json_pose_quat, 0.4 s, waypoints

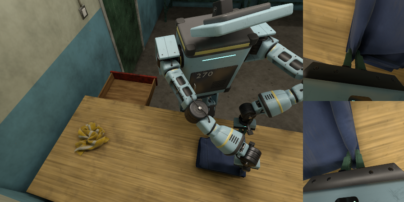R 525 64 871, -3 18 -98, 41 90 15, 13. L 341 144 869, 16 10 -98, -40 -90 -16, 11. Base. Camera 736 -381 1893, -60 1 -80, 15 98 -10
{"right": {"position": [0.525, 0.064, 0.871], "rotation": [0.036, -0.208, -0.974, -0.087], "gripper": 0.013}, "left": {"position": [0.341, 0.144, 0.869], "rotation": [0.068, -0.973, 0.211, -0.070], "gripper": 0.011}, "base": [0.000, 0.000, 0.000]}

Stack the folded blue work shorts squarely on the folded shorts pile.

{"right": {"position": [0.528, 0.070, 0.873], "rotation": [0.033, -0.207, -0.971, -0.113], "gripper": 0.034}, "left": {"position": [0.343, 0.149, 0.869], "rotation": [0.089, -0.971, 0.212, -0.073], "gripper": 0.033}}
